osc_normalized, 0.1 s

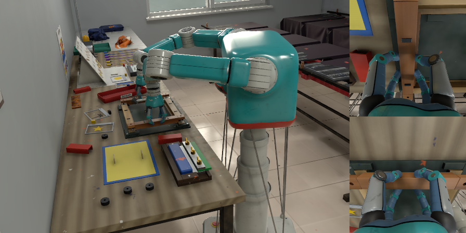R 533 -316 50, 1 -1 -100, -89 45 -1, 40, tips 0 -26 123, 26 0 122, 0 27 122, -27 0 123. L 434 -23 50, 1 -1 -100, 89 -45 1, 39, tips 0 25 123, 28 0 123, 0 -28 123, -26 0 122. Base. Camera 206 1310 672, 10 -91 -41, -99 -8 -6

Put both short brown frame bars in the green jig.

[-0.001, 0.002, -0.015, 0.000, 0.000, 0.000, 0.60, 0.000, 0.000, 0.000, 0.000, 0.000, 0.000, 0.000, 0.000, 0.000, 0.000, 0.000, 0.000, 0.000, -0.002, -0.015, 0.000, 0.000, 0.000, 0.62, 0.000, 0.000, 0.000, 0.000, 0.000, 0.000, 0.000, 0.000, 0.000, 0.000, 0.000, 0.000, 0.000, 0.000, 0.000]
